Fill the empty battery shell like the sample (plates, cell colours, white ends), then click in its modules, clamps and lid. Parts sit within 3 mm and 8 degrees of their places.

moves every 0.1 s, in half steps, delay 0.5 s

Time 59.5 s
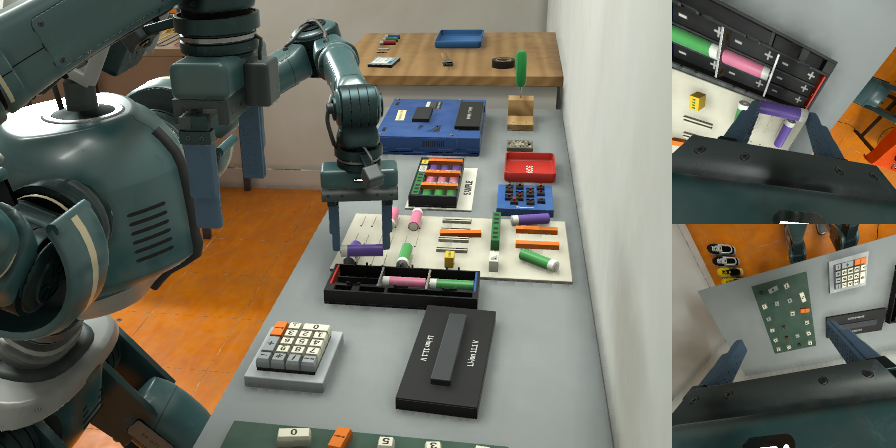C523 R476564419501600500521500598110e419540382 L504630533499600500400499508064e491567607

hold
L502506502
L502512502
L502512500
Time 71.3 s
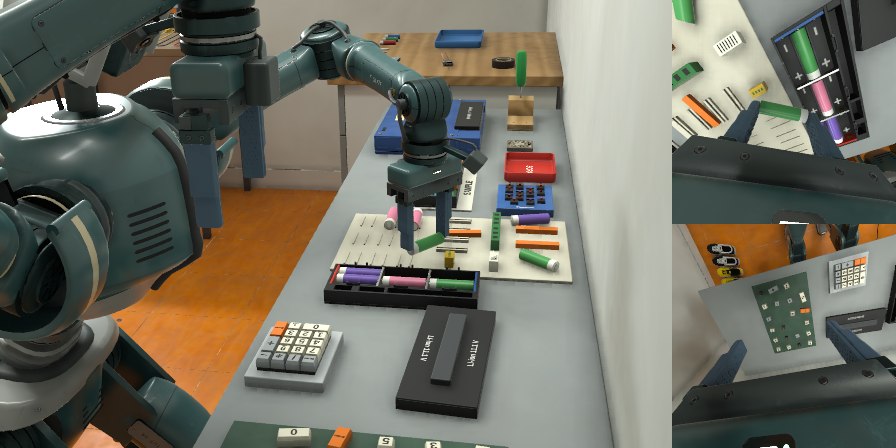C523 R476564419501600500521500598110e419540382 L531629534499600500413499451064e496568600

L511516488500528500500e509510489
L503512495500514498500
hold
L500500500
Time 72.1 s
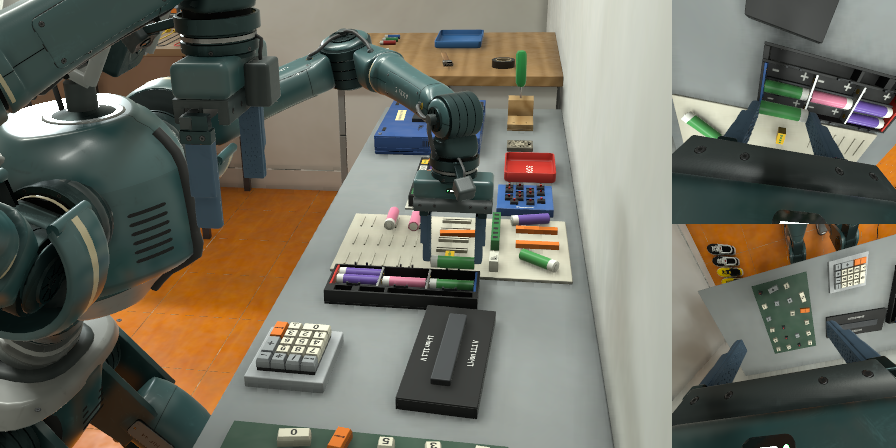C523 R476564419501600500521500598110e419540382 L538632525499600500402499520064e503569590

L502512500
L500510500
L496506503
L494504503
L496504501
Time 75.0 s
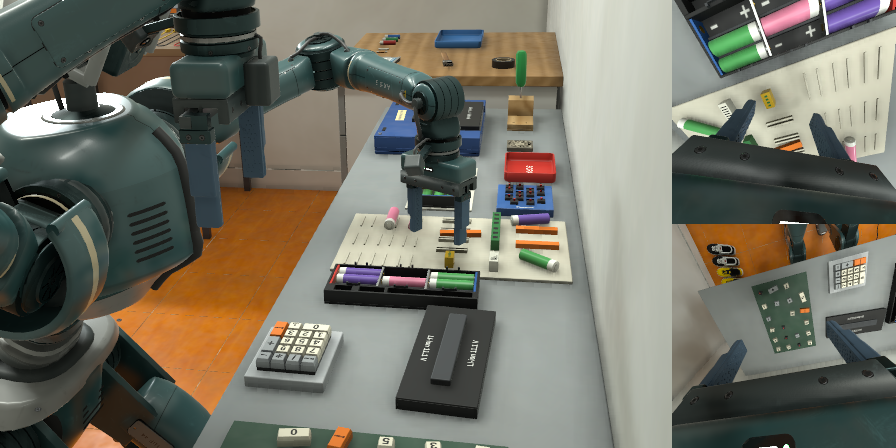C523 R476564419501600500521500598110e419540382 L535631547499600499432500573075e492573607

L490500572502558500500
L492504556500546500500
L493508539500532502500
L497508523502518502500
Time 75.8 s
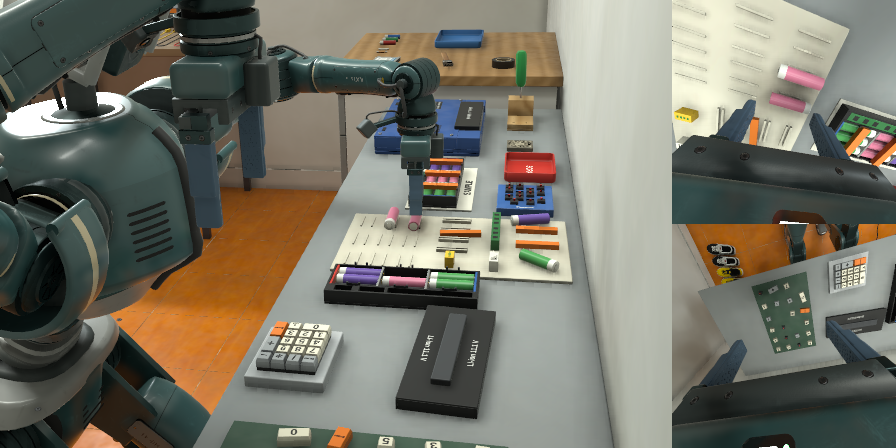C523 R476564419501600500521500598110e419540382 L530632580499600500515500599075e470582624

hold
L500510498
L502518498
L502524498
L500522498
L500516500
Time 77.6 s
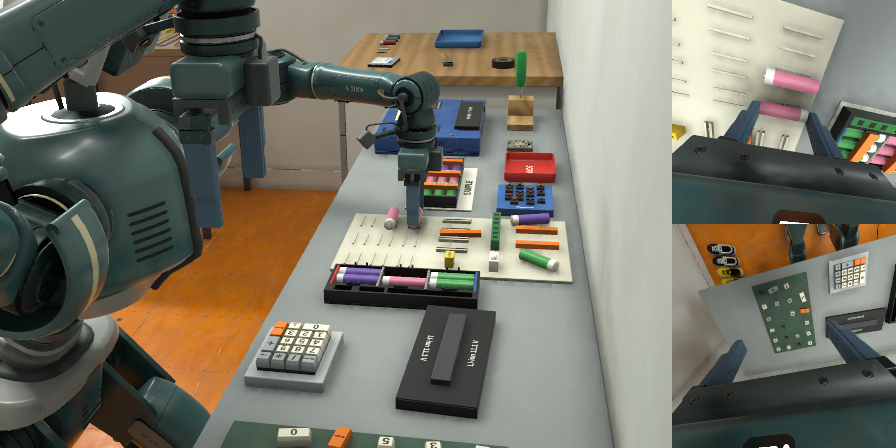C523 R476564419501600500521500598110e419540382 L529637582498600501520500598064e469584625

L486500413498428500500
L486500411498426500500
L486500415500426500500
L486500413500426500500
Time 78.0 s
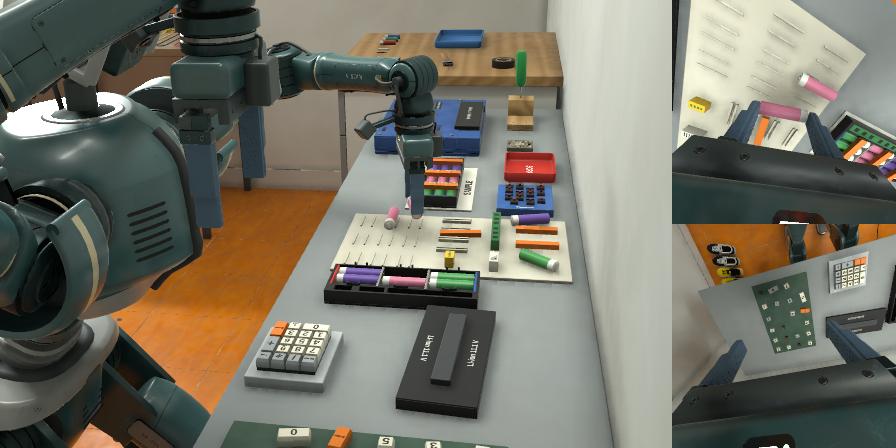C523 R476564419501600500521500598110e419540382 L528629571499600501489499599064e474580622

L484500415498428500500
L487500423498436500500e539476450
L489502435500444500500
L494510454500460500500
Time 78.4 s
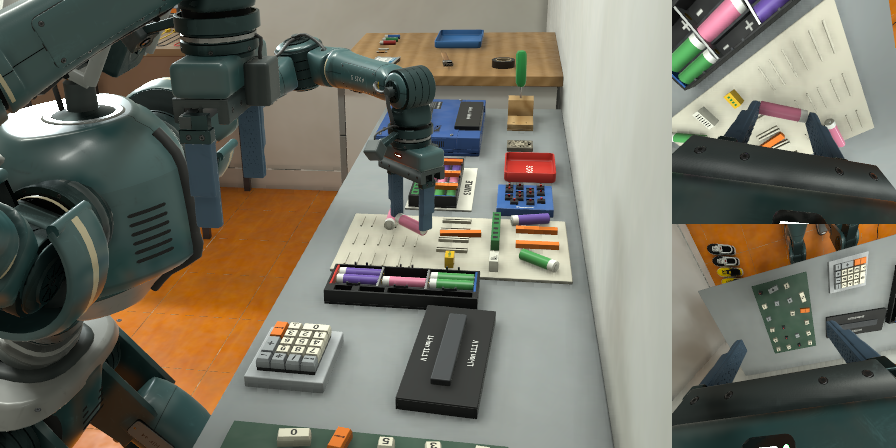C523 R476564419501600500521500598110e419540382 L525629553499600500440499580064e484575615

L496518474498476500500
L498514488
hold
L500500500500500498500
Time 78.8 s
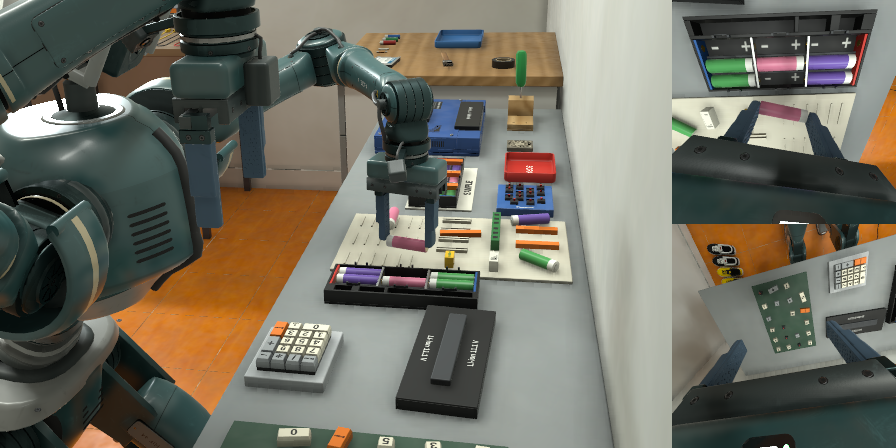C523 R476564419501600500521500598110e419540382 L522629535499600500408499540064e494570604

hold
hold
L500506500
L500512502
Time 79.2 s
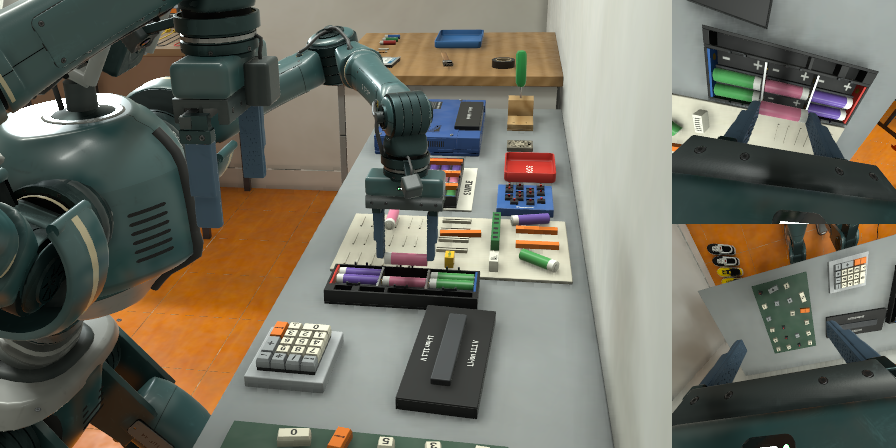C523 R476564419501600500521500598110e419540382 L521632528499600500402499520064e498569599

L498512502
L500508500
L502506500
L506504499
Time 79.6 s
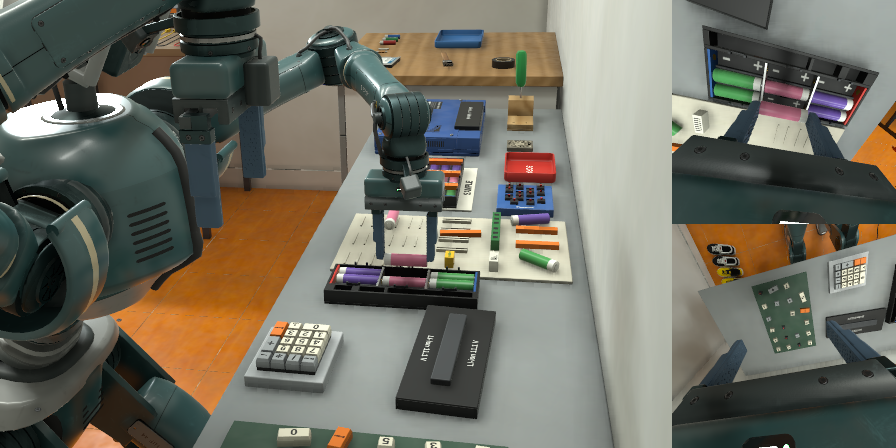C523 R476564419501600500521500598110e419540382 L521632528499600500402500520064e497569599

L504504499
L500506500
L498512500
L498514500
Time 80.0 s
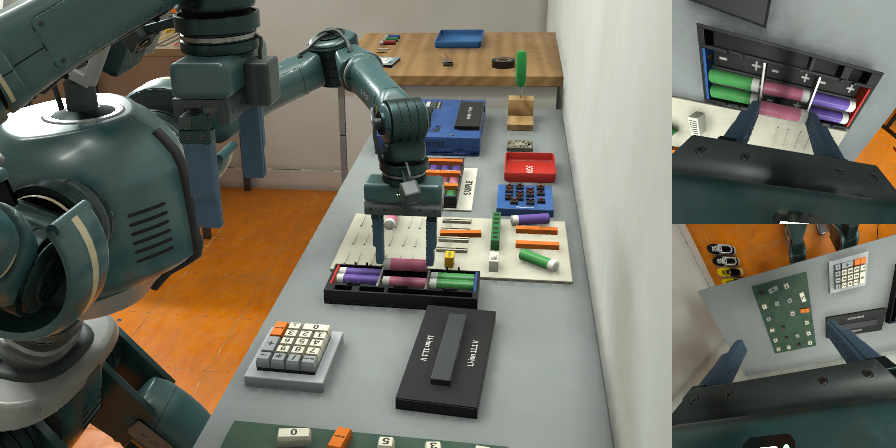C523 R476564419501600500521500598110e419540382 L521634528499600500402500520064e498571599

L498508500
hold
L500500500
hold
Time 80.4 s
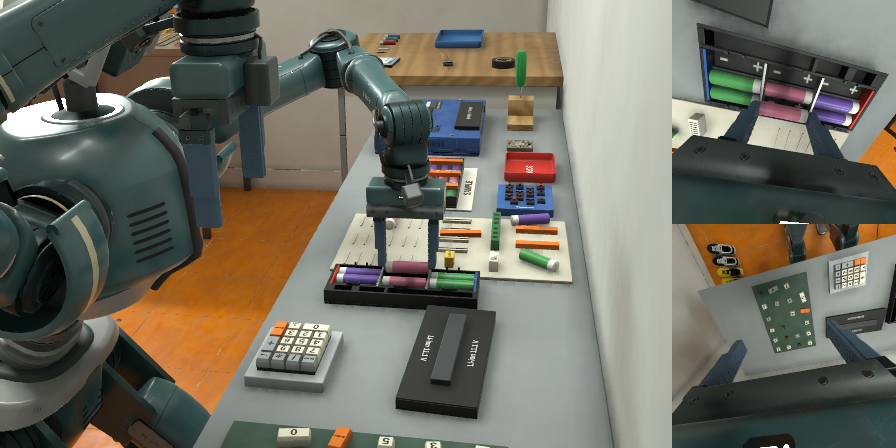C523 R476564419501600500521500598110e419540382 L521636528499600500402500520064e498571599

L500500500500500500510
L500500500500500500508
hold
hold
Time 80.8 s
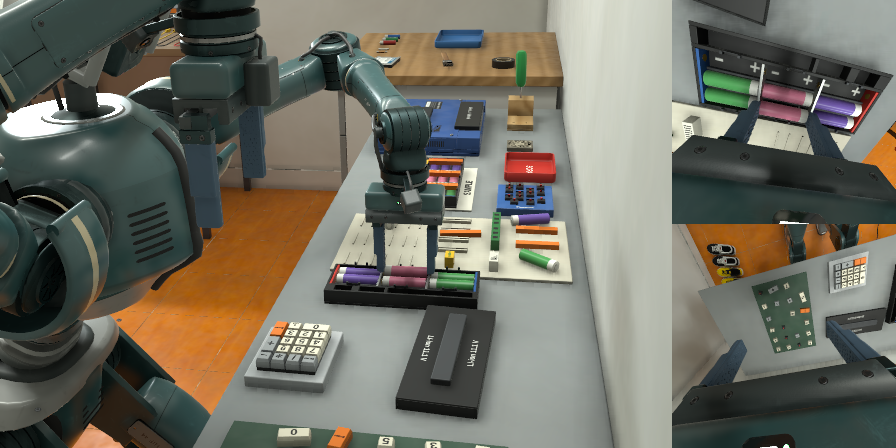C523 R476564419501600500521500598110e419540382 L521637528499600500402500520064e498572599

L500496500500498500500
L499480506500494500500
L499464518500486500500
L498470543500466500500
L499486567500446500503e457502552
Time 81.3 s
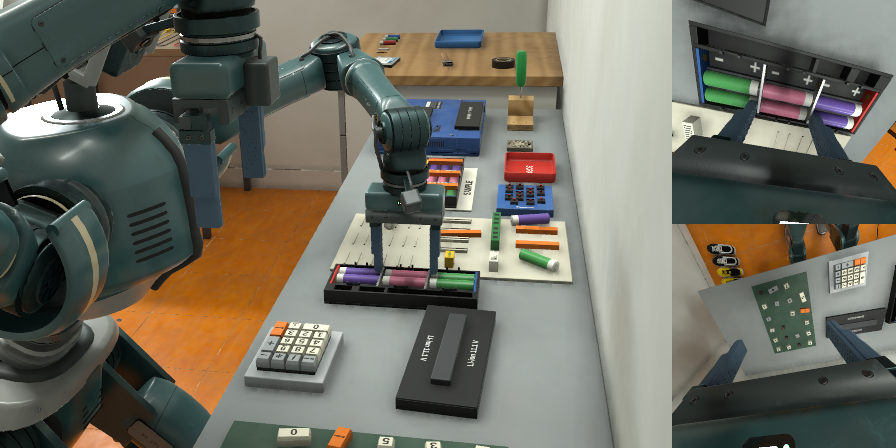C523 R476564419501600500521500598110e419540382 L521637528499600500402499520072e498572599

L499498581500436500500e448510560
L498500585500434500500e444516558
L498500585500432500500
L498500585500430500500
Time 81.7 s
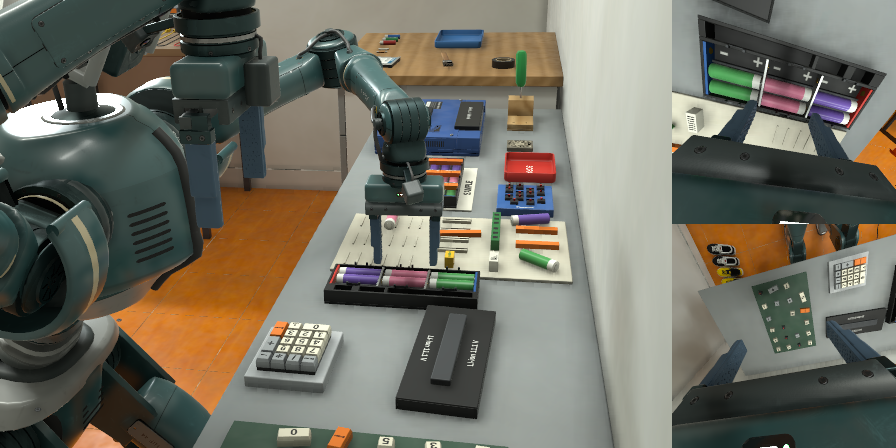C523 R476564419501600500521500598110e419540382 L521633530499600500401500515072e497571601

L498502585500432500500
L498500585500432500500
L498500585502432500500
L497500583502432502500
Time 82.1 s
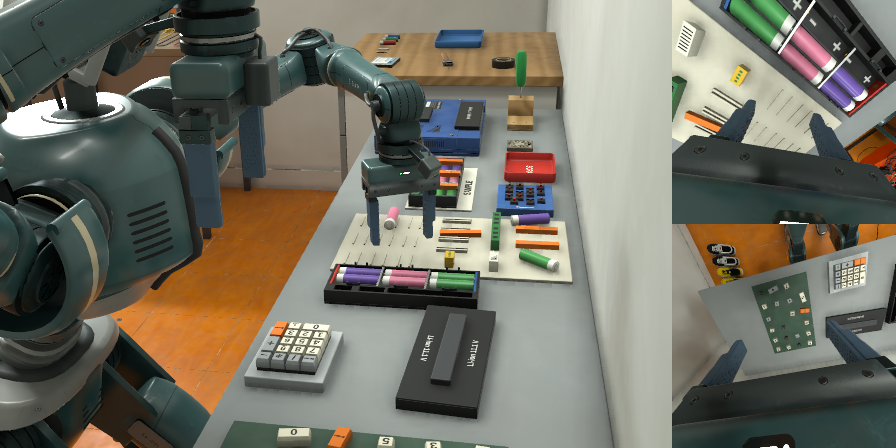C523 R476564419501600500521500598110e419540382 L521631546500600499404500471075e486573613

L498500575500440502500
L499500565500450500500
L498506547502464500500
L498510531502476500500
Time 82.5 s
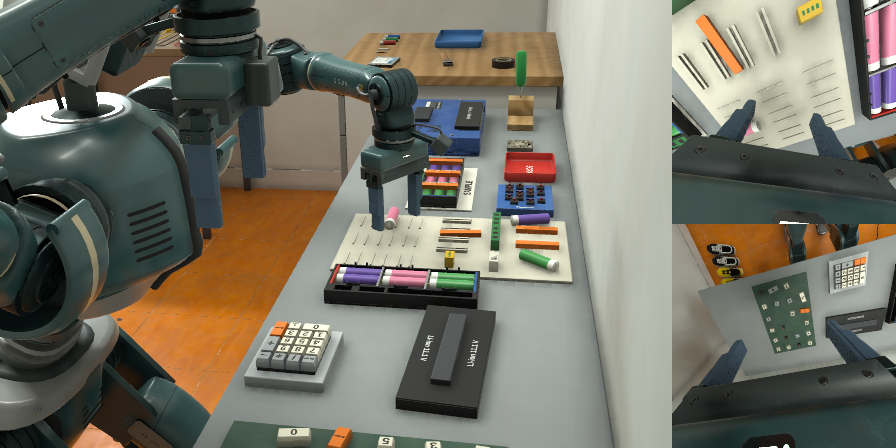C523 R476564419501600500521500598110e419540382 L520632564500600499431499428075e472579623

L500508514500488500500
hold
hold
hold
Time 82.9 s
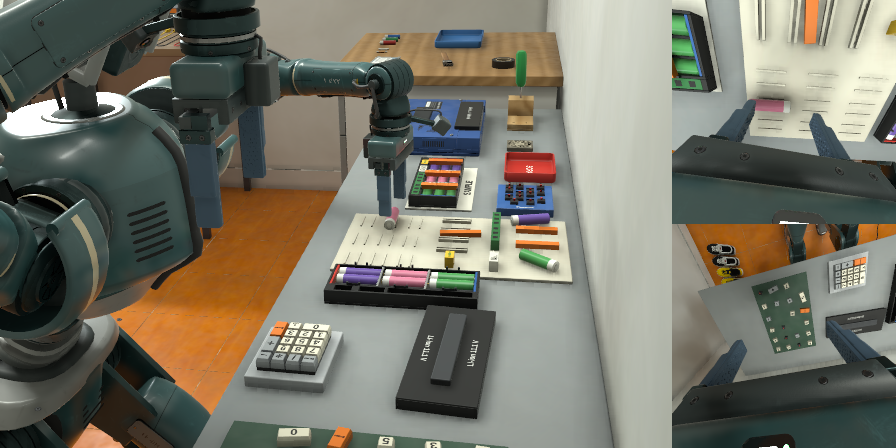C523 R476564419501600500521500598110e419540382 L519632581500600500473500404075e460586628

L500508498
L502516498
L502522500
L500522502
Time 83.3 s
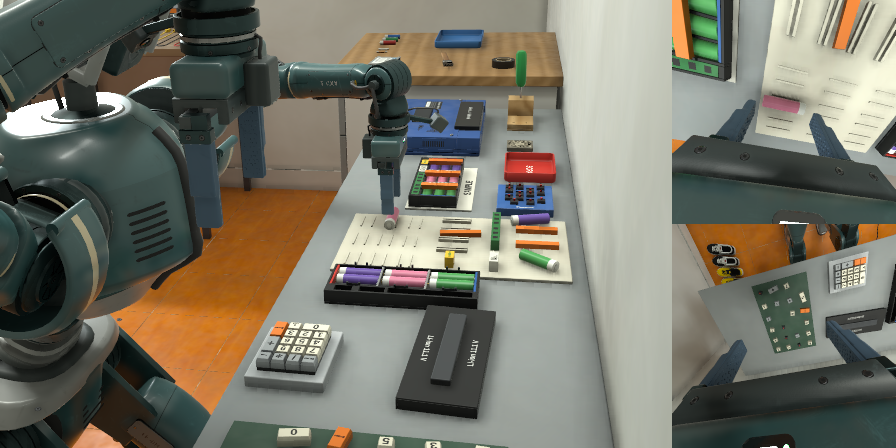C523 R476564419501600500521500598110e419540382 L519633584500600500480500402075e459586629

L500516500
L500510500500500500460
L500504500500500500460
L500502500500500500460
L500500500500500500460
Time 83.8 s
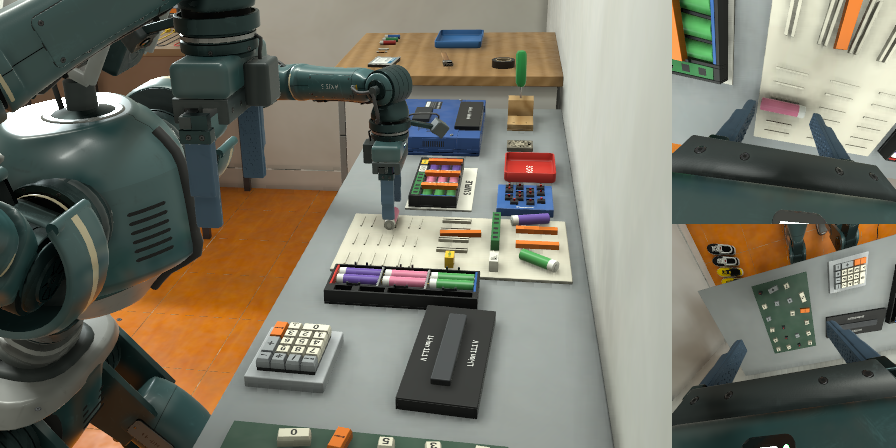C523 R476564419501600500521500598110e419540382 L519636584500600500480500402075e459587629

L500496498500500500490
L500472498500500500490
L501450490500506500490
L498454458500528500500
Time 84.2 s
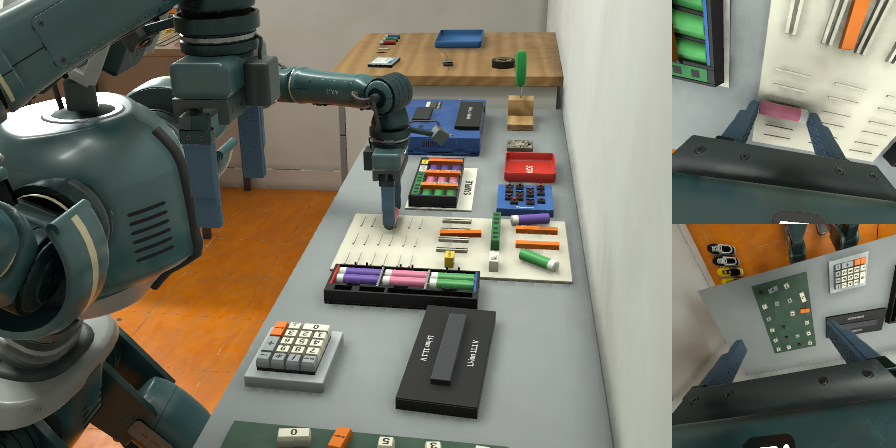C523 R476564419501600500521500598110e419540382 L519638584500600500480500402065e459587629

L497472424500552500500
L499486403500566500500e562458469
L500496397500570500500
L500498397500570500500
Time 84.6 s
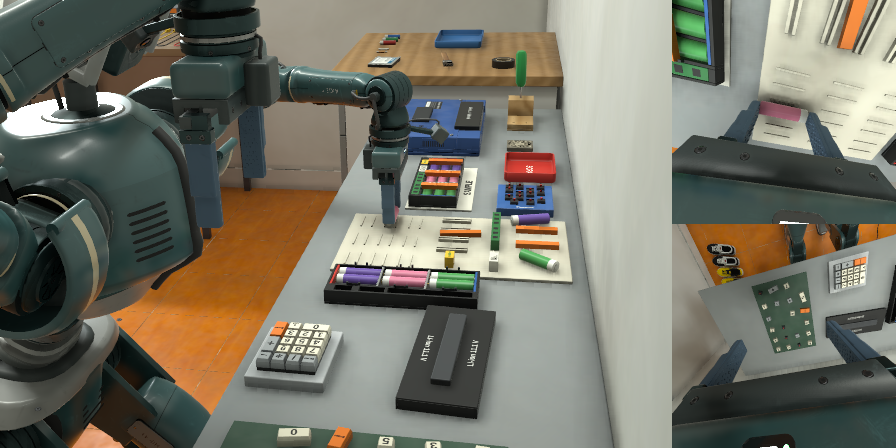C523 R476564419501600500521500598110e419540382 L519636584500600500480500402064e459587629

L497500395498570500500
L497500395498570500500
L497500395500570500500e569466434
L500500397500568500500e566468426
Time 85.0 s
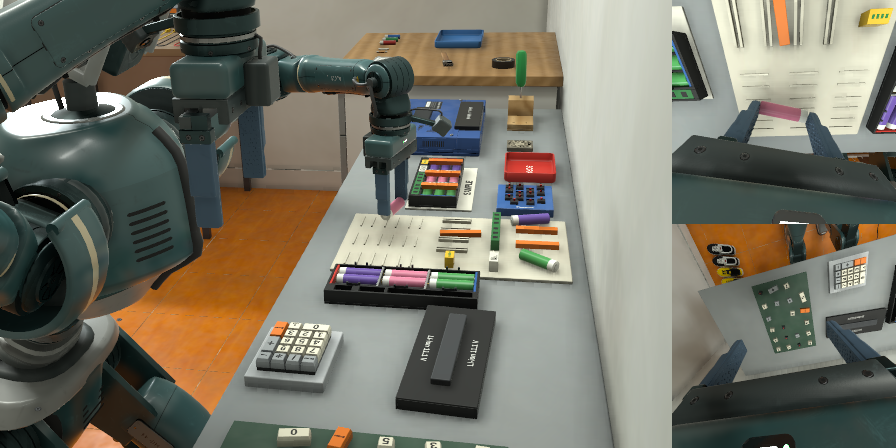C523 R476564419501600500521500598110e419540382 L519629570500600500449500414064e468581625

L500500397500568500500e564476422
L499500405498564500500e554484424
L499502417498556500500
L498510442500540500500
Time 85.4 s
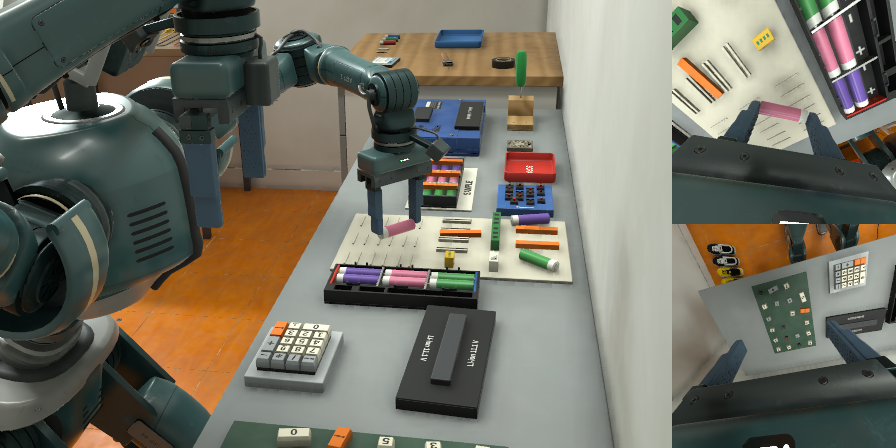C523 R476564419501600500521500598110e419540382 L519629548500600500413500451064e484573614

L499518464500524500500
L500514484498510500500
hold
L500500502
